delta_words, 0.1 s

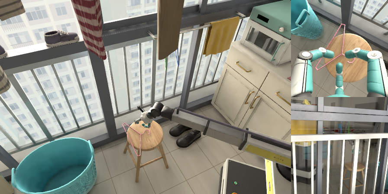R -43 1155 868, -47 85 22, 83 34 45, 32, tips 0 -24 133, 21 12 132, -21 11 132. Camera 1768, 0 72 70, 100 0 0

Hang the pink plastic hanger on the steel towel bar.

R down 28 open 1t500500500i501501500m500500500
